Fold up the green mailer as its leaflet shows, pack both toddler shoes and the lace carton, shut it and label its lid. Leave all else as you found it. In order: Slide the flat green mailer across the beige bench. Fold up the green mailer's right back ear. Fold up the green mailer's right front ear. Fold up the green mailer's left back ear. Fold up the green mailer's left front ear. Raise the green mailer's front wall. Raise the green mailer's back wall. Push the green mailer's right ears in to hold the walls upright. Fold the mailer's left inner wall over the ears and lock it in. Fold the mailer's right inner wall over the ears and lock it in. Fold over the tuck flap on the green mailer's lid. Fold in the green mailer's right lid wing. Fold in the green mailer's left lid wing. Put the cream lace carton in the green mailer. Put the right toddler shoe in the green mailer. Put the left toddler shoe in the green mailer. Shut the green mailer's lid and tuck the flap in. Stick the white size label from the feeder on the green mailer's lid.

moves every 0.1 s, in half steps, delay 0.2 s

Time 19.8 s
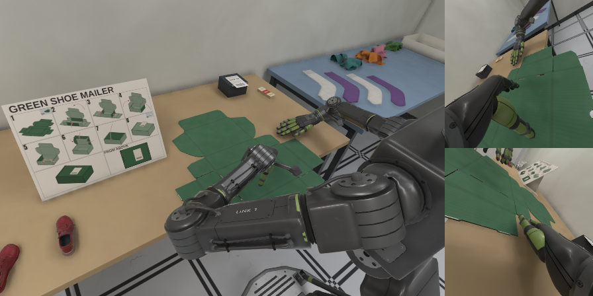C541 R606690492479598494405478477027t555604574i526641600m505650606r483645598l461623585e666629437 L556666415509598519461521410096t515512623i521398625m504394625r487393622l472396602e496623324

L507508491
hold
hold
hold
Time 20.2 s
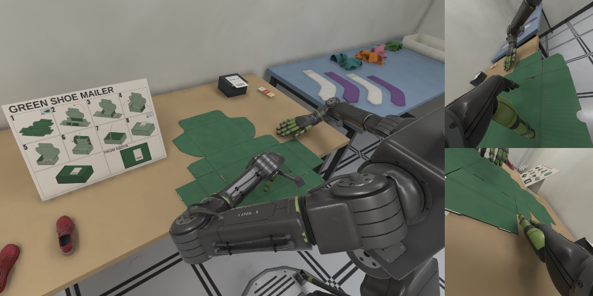C541 R606690492478597494406477475027t555604574i526641600m505650606r483645598l461623585e664628438 L562671413511597522455524414096t515512623i521398625m504394625r487393622l472396602e498626323

R500498498
L500496498
L499494496
hold
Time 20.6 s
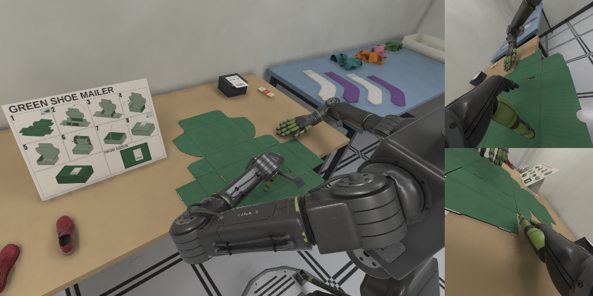C541 R606691492478597494406477475027t555604574i526641600m505650606r483645598l461623585e664628438 L562672413511597521456524414096t515512623i521398625m504394625r487393622l472396602e498626323

hold
hold
R494500499 L500516500
R490502500 L501530504
R490504498 L502532502
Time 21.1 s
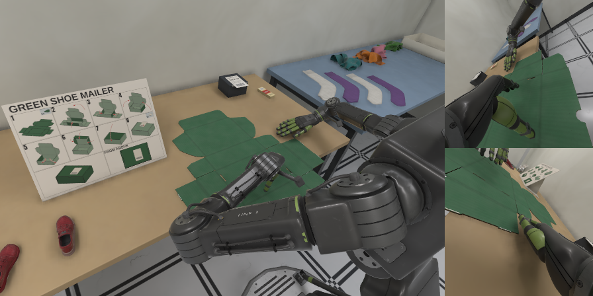C541 R606691492478597494406478475027t555604574i526641600m505650606r483645598l461623585e664628438 L562671413511597521456524414096t515512623i521398625m504394625r487393622l472396602e498626323

R491506493i500500499 L502524498
R479504483 L501514496
R465500471m500503496
R456500466i501504495m500503496
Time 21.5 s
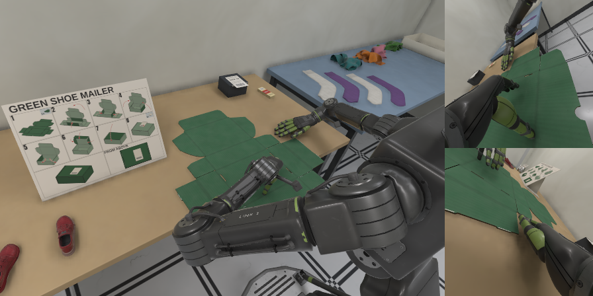C541 R604692492478597494406477475027t555604574i526641600m504651606r483645598l461623585e662628438 L562677414511597521456524414096t515513623i521398625m504394625r487393622l472396602e500629323

R459500470m500503495 L498502498
R475498480i501505494m500503495
R491498491i501504494m500503495 L498496498t501500500
Rt501500500i501504494m500503494 L496474501498498500500t501500500e489484510
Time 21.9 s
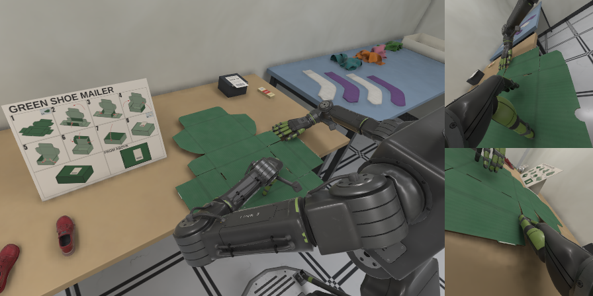C541 R596692486478597494406477475027t555604574i526640601m504652605r483645598l461623585e663632435 L562678414511597521455524414096t514512623i521398625m504394625r487393622l472396602e500629323

Ri501503494m500503494 L493456507494498503500
Ri501503494m500502494 L485468519485500508500
Rt499500500i501503494m500502494 L478494530476502512500
Ri500502495m500501498 L477514532472500514500
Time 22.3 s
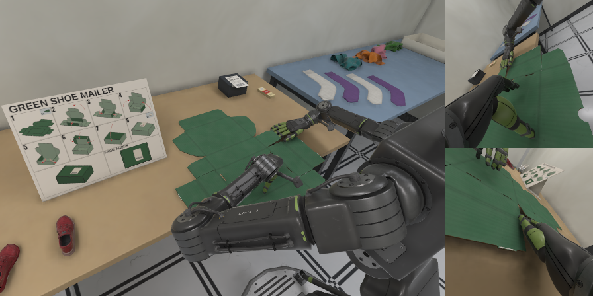C541 R595692486478597494406477475029t556604574i527642599m504653603r483645598l461623585e663633435 L561673414509598519456521413096t515512623i521398625m504394625r487393622l472396602e498626325

Ri499500500m500501499 L480524527476500514500
Ri499499502m500498503 L488532512485500508500
Ri500499503m500498503 L496534501
Ri500501500 L499524496
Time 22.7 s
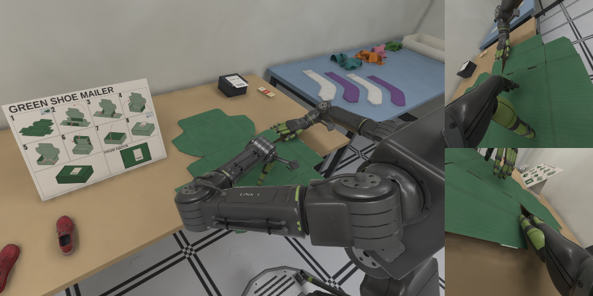C541 R595693486478597494406478475031t555604574i527644594m504655599r483645598l461623585e663633435 L556676420500600500455500411096t515512623i521398625m504394625r487393622l472396602e499621339

Ri500500501 Lm500500501
hold
Ri501500500 L499510496
R500498498
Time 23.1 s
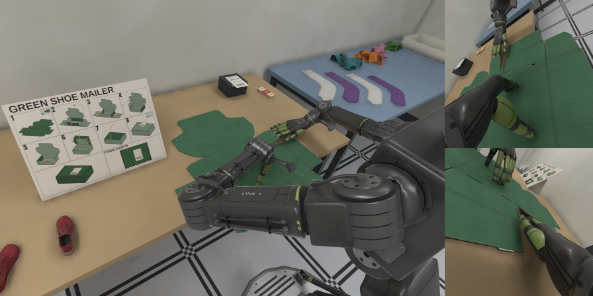C541 R595692485478597494406478475030t555604574i526644596m504653602r483645598l461623585e663633435 L555679421499600500455499411096t515512623i521398625m504394624r487393622l472396602e500622339

Lm500499501
Ri500501499
hold
Ri500501498 Lm500499502
Ri500499500
Ri500499501
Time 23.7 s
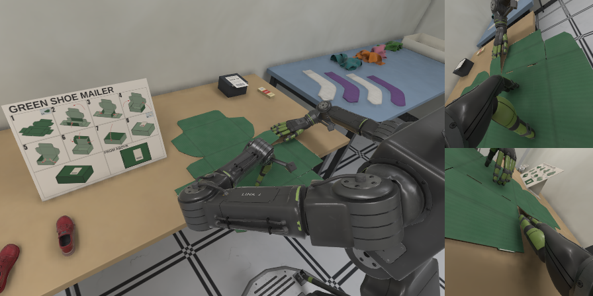C541 R595692485478597494406478475030t555604574i527644596m504653602r483645598l461623585e663633435 L555679421500600501455500411096t516512623i521398625m504394625r487393622l472396602e500622339

Lm500498501
hold
Ri500500499
Lm500498500
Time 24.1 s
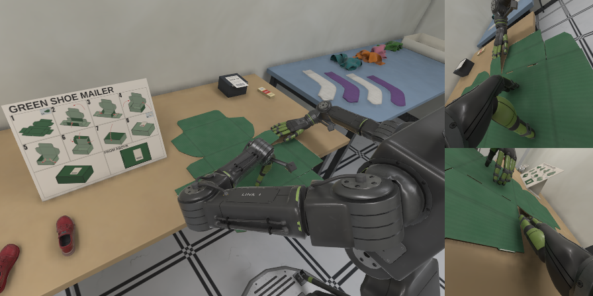C541 R595692485478597494406478475029t555604574i527643597m504653602r483645598l461623585e663633435 L555679421500600501455501411096t516512623i521398625m504394626r487393622l472396602e500622339

hold
Ri500501499
hold
R496490499500498498500 Lm499498500
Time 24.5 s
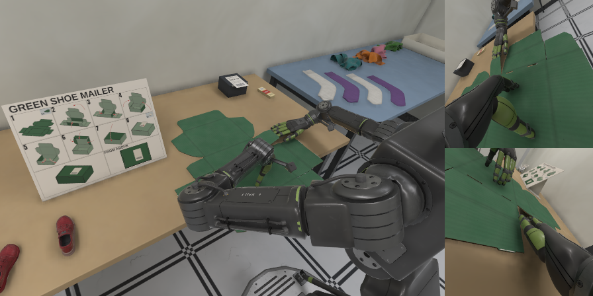C541 R595692485478597494406478475029t555604574i527642597m504653602r483645598l461623585e663633435 L555679421500600501455501411096t516512623i521398625m504394626r487393622l472396602e500622339

R486464498501498494500i500500501
R474440492503498491500e514480514
R465436481503498493500i500501499 Lm500497501
R457446470
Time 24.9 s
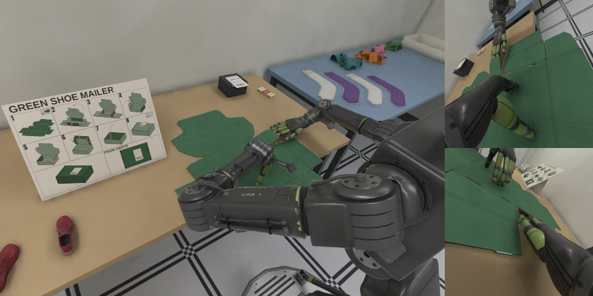C541 R594689485480598494406479474029t555604574i527643597m504653602r483645598l461623585e663632436 L555679421500600501455500411096t516512623i521398625m504394625r487393622l472396602e500622339

R448464462i500500499m500501499
R443482456i500501499
R440502455m501502498
R445520458m501502498
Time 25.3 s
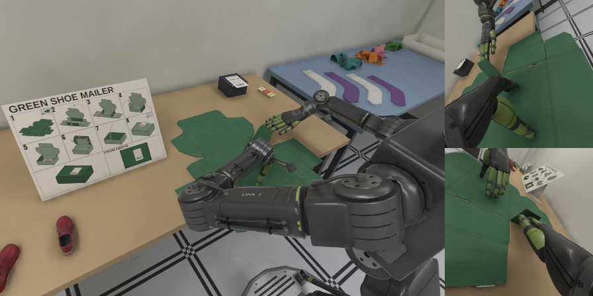C541 R585678480483599496405483473029t555604574i527643597m504652604r483645598l461623585e665630437 L555679421500600501455501411096t516512623i521398625m504394626r487393622l472396602e500622339

R452534465m501502498
R463542471 Lm499497500
R477546481m501501499
R486540488
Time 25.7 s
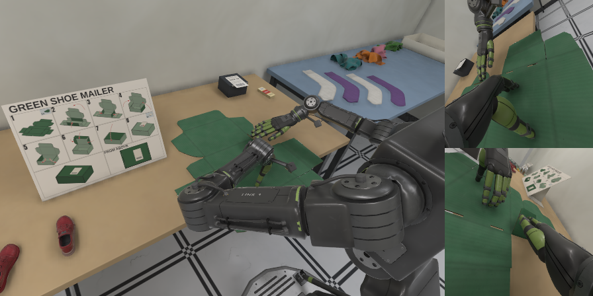C541 R573682471483598496405483473030t555604574i527644597m504654601r483645598l461623585e660634435 L555679421500600501455501411096t516512623i521398625m504394626r487393622l472396602e500622339

R493522495m501500499
R504496501m500500499
R524460514m500498502
R545436528
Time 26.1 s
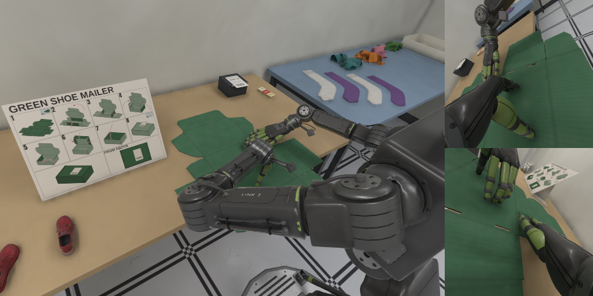C541 R569690468483598495405482473032t555604574i527644596m505656599r483645598l461623585e655636432 L555679421500600501455501411096t516512623i521398625m504393625r487393622l472396602e500622339

R571438538500498498500m500498503
R589456537500496498500 Lm500498500
R600468531500496500500e566472508
R603480512498496500500
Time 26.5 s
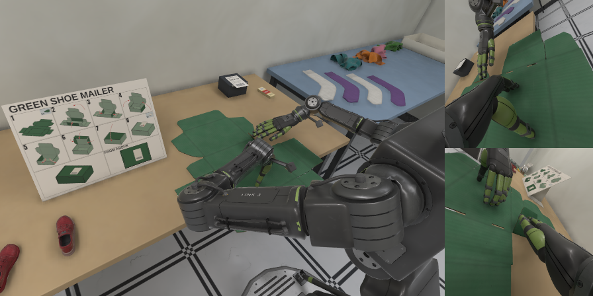C541 R578680473483599496405483473031t555604574i527644597m505654600r483645598l461623585e663632435 L555679421500600501455501411096t516512623i521398625m504393625r487393622l472396602e500622339

R603492484500496500500
R597502457500496500500
R592506437500496500500
R584510430
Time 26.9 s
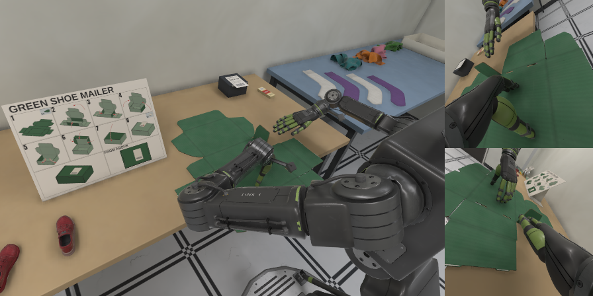C541 R600675476483598495406482470030t555604574i527644597m505654602r483645598l461623585e679628434 L555679421500600501455500411096t516512623i521398625m504394625r487393622l472396602e500622339

R584512428498498498500
R582512429498496498500
R582512429
R582516429500498500500e573428460 Lm500498501
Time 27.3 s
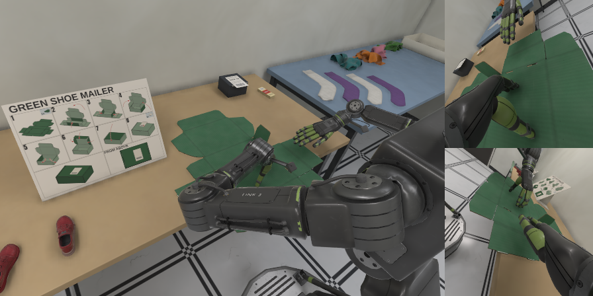C541 R619678462483598495407483468030t555604574i527644597m505654602r483645598l461623585e701623423 L555679421500600501455500411096t516512623i521398625m504393625r487393622l472396602e500622339

R578522429500496500500e560428467
R569536433e541440476
R547562440498498498500e521484477
R523576450 Lm500498501
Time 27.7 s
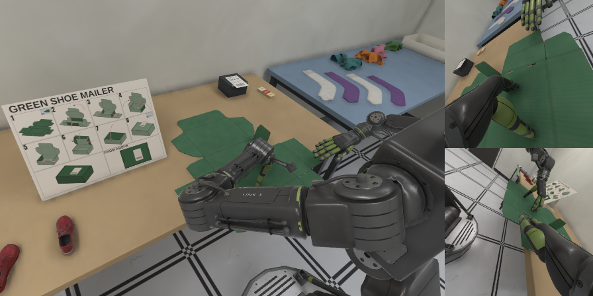C541 R637681447483598495408482466030t555604574i527644597m505654602r483645598l461623585e716609415 L555679421500600501455500411096t516512623i521398625m504394625r487393622l472396602e500622339

R482558450
R454520450
R454476463
R466442475
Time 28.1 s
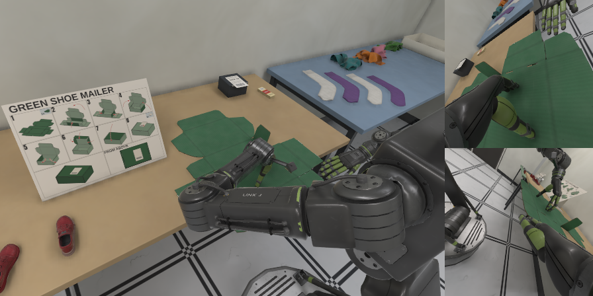C541 R642695436483598494408482465030t555604574i527644597m505654602r483645598l461623585e718611410 L555679421500600501455500411096t516512623i521398625m504394626r487393622l472396602e500622339

R468430477m499500499
R459434470
R448448464i500501499m500501499
R439466457
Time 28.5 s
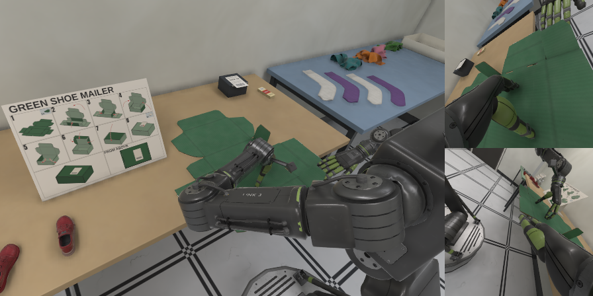C541 R634685429484599494408483465030t555604574i527644597m504652603r483645598l461623585e719604413 L555679421500600501455500411096t516512623i521398625m504394626r487393622l472396602e500622339

R436490453i500499500m501502498 Lm500497500
R436512453m501502498
R443532460m501502498 L499510496
R453544469
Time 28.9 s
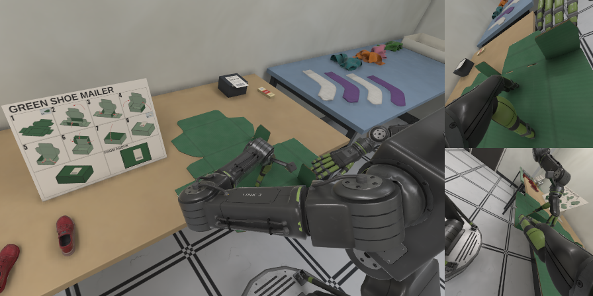C541 R622678420484599494408483465030t555604574i526644596m504652603r483645598l461623585e717607415 L555679421500600501455500411096t516512623i521398625m504394626r487393622l472396602e500622339

R468550477
R481546485
R493528493 Lm501498500
hold
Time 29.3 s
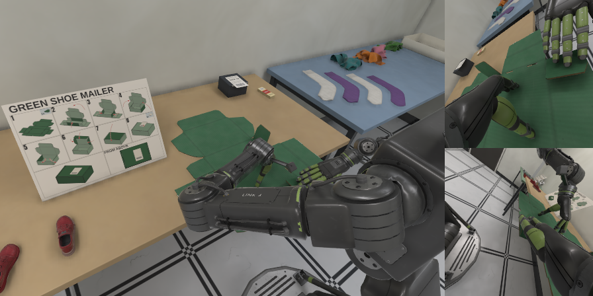C541 R611687413484598494408483465030t555604574i526643597m504654601r483645598l461623585e710623411 L555679421500600501455500411096t516512623i521398625m504393625r487393622l472396602e500622339

hold
hold
Lm500499500
hold
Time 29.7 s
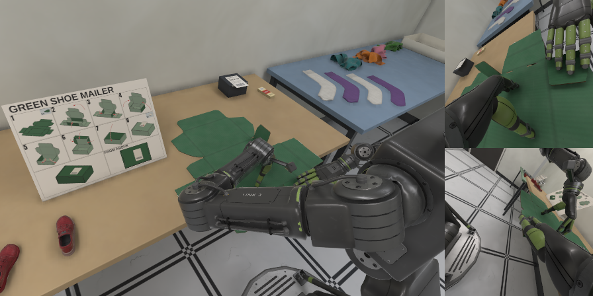C541 R610691412483598494408482465031t555604574i526643597m504656599r483645597l461623585e709626410 L555679421500600500455500411096t516512623i521398625m504393625r488393622l472396602e500622339

Rm500498502
R500486500501502494500m500498503 L495488497m500499501
R500462500504504487500m500497503 L489452496
R496440501505504483500m500497503 L467432493500500500500m500501501
R490428498507506483500m500499501 L434444480504500497500
R475430496506508487500m500499501 L411470471505502495500
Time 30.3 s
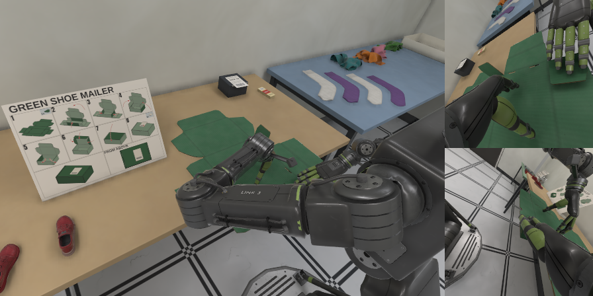C541 R611685412489599496406488467030t555604574i526643597m505653602r483645597l461623585e710624411 L554673421499600499455499411096t516512623i521398625m504392625r488393622l472396602e499620339

R455440497503508493500m500500501 L398486469505504495500m500501500
R439456499500508500500m500500499 L396494469506506497500
R433466500499508506500 L396496469508506497500e478468435
R431472498497506509500m500502497 L398496469507506495500
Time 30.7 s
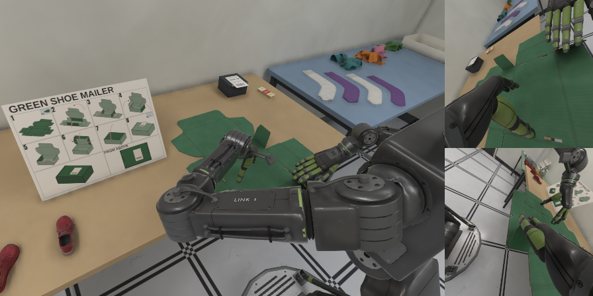C541 R604672413496600500404496472029t555604574i526643597m505653603r483645597l461623585e705627415 L534667415502600503453504412096t516512623i521398625m504393626r487393622l472396602e491612327

R431474498498506510500m500503497 L398496469507504495500
R429474499498506510500 L398498469507504495500
R429474499498508510500 L398498469506506497500
R431476498498508510500m500501498 L398496469506506497500
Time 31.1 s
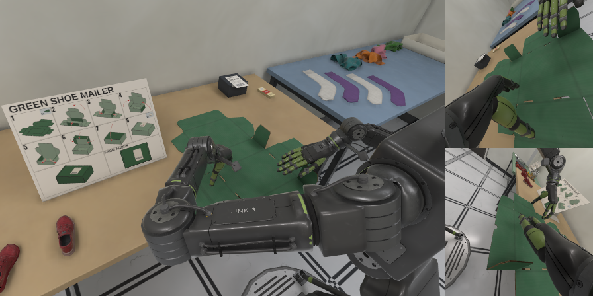C541 R588666413490599498403490477030t555604574i526643597m505653603r483645597l461623585e691638417 L512667409506599509451511414096t516512623i521398625m504393626r488393622l472396602e488607313

R431476498500508510500m500500499 L400496471508506497500
R431474498500506510500m500499500 L400498471507504495500
R431474500498506510500m500499501 L400498471505504495500
R439476499497506509500 L409496472506506497500e500502516
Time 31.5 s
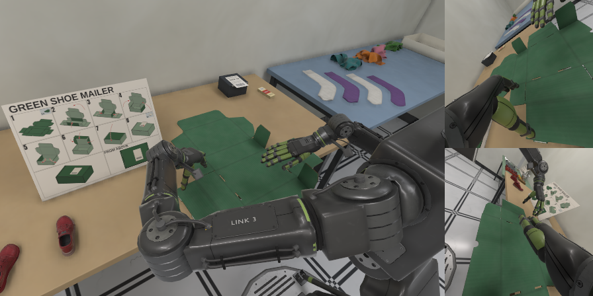C541 R572661412483598497403483483030t555604574i526643597m505654601r483645597l461623585e676645418 L489666402509599514447517417096t516512623i521398625m504393626r488393622l472396602e488607307

R449480500499506508500 L421496476506506499500e499500522
R468486501 L445496484504502499500e497498523
R490492500 L477496493e500502512
R502496500500500502500
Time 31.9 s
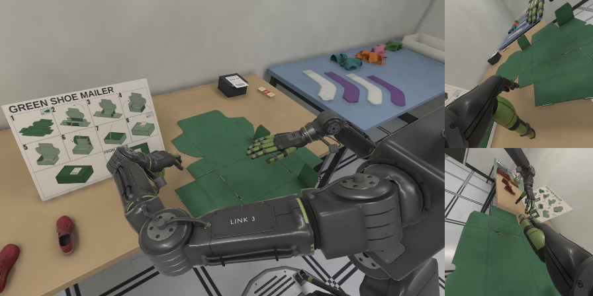C541 R559656412477597497404477487030t555604574i526643597m505653602r483645597l461623585e662647418 L470666397513597518445522419096t516512623i521398625m504394626r487393622l472396602e488608309

R504498499
hold
hold
hold
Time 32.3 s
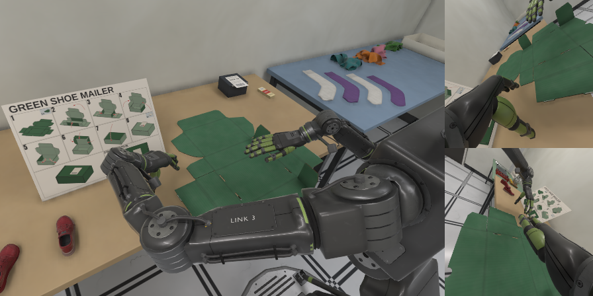C541 R558656412476597497404476487029t555604574i526643597m505653602r483645597l461623585e661648418 L469665397513597519445522419096t516512623i521398625m504394626r487393622l472396602e488608311

hold
L504498501
hold
hold
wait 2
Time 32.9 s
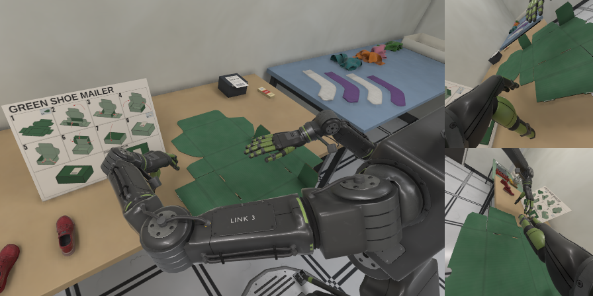C541 R558656412476597497404476487029t555604574i526643597m505653602r483645597l461623585e661648418 L469665397513597518445522419096t516512623i521398625m504394626r487393622l472396602e488609311

Rt502499500i500500501
Rt516486509i499493509m500496505r500499501l500500501
Rt523458527i497480519m499485514r501492508l501498503
Rt507429543i496471523m499469520r503482515l504494508
Rt466410543i496472518m499465517r504474518l508487513
Rt445422526i497480511m500469510r504476514l509487512
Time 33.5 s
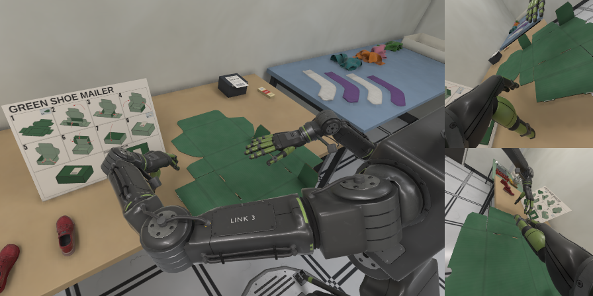C541 R558656412476597497404476487037t570591583i525636605m504649607r483643600l461623585e661648418 L469665397513597518445522419096t516512623i521398625m504394626r487393622l472396602e488609311

Rt453451508m500482503r502479510
Rt475476498l503494504
Rt490490497m500497500l502495503
Rt493496499
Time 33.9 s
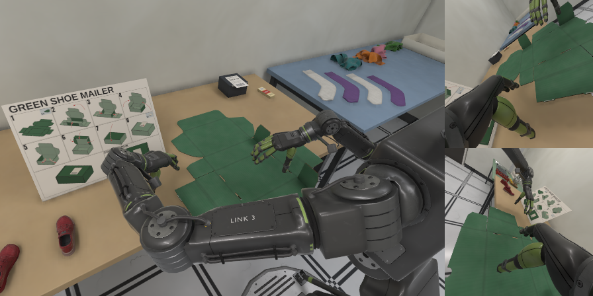C541 R558656412476597497404476487096t528497626i521607624m504609625r487614619l470609599e661648418 L469665397513597518445522419096t516512623i521398625m504394626r487393622l472396602e488609311

Rl502497502 Lt501499500i501495498
Lt521487503i501492497m500495499r500499500
Lt550457495i503475488m500486497r499490497l498497498
Rl500501500 Lt558427476i504467480m500471491r497479491l496495496
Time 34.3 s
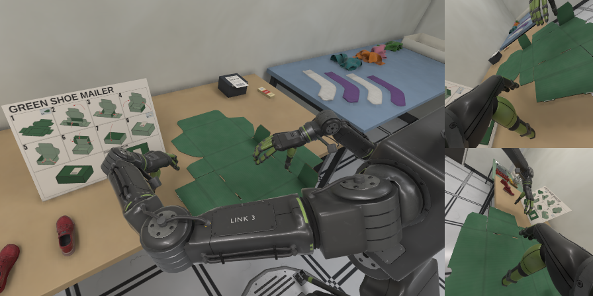C541 R558656412476597497404476487096t517488623i521604625m504606625r487607622l472604602e661648418 L469665397513597518445522419096t516512623i521398625m504394626r487393622l472396602e488609311

Lt533410457i505465473m500465484r496475486l492488490
Lt496422456i503479481m500470482r496474481l490482483
Lt480452471m500482486
Lt480479488i501495494m500492492r499490490l495491490
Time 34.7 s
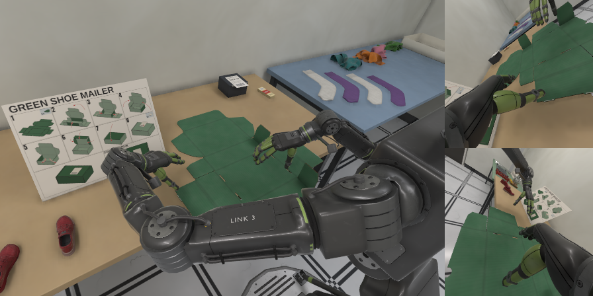C541 R558656412476597497404476487096t516488623i521604625m504606625r487607622l472604602e661648418 L469665397513597518446522419063t578445604i525368609m504365618r485374614l469392600e488609311

Lt489493498m500497496r499496495
Lt495497499m500498497
hold
Lm500497496r500499500
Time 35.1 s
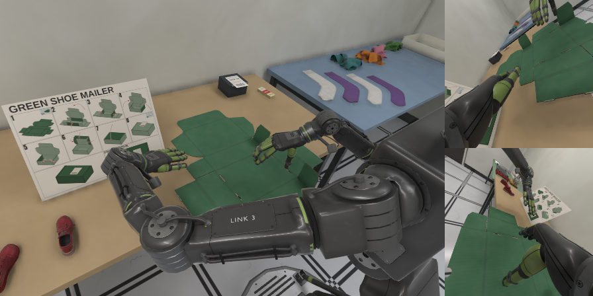C541 R558656412476597497404476487096t516488623i521604625m504606625r487607622l472603603e661648418 L469665397513597518445522419028t558397575i526360601m504349605r483357599l461379588e488609311

Lt501500500
hold
hold
Lt499500500
